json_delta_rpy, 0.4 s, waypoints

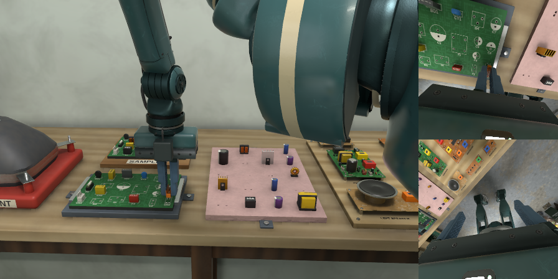R 351 -27 372, 0 0 -100, 0 -100 0, 110. L 183 525 33, 0 0 -100, 50 -87 0, 8. Base. Camera -282 120 372, 78 52 -36, 55 -83 0

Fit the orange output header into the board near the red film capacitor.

{"right": {"position": {"x": -0.2, "y": 0.2, "z": -0.5}}, "left": {"position": {"x": -2.8, "y": 0.6, "z": -2.0}, "rotation": {"roll": 0.0, "pitch": 0.3, "yaw": 0.5}, "grip": 0.05}, "base": {"forward": 0.0, "left": -0.1, "turn_left": 0.0}}
